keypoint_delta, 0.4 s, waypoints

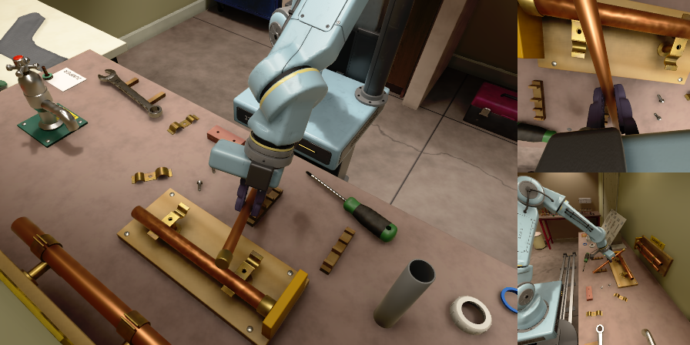R 4 445 326, -21 93 -29, -95 -12 29, 14. Camera 530, 2 75 66, 100 -3 0

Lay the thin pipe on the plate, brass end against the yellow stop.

R483500494492503511504497488
